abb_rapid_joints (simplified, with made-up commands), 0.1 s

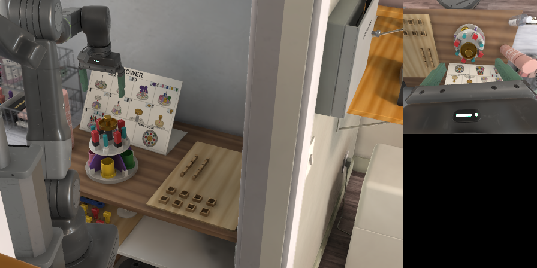R joints -5 18 87 0 76 -163, 482 -31 295, 0 0 -100, 22 98 0, 110. Torso joints 381. Base. Camera -1002 -455 1126, 84 7 -55, 9 -100 1
MoveAbsJ [-4.6,17.6,86.9,0.1,75.7,-162.9], v10, fine, tool0;
g_MoveTo 110.0;
Set_torso [381.0];
Set_base [0.0,0.0,0.0];

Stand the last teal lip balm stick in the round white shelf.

Stop;
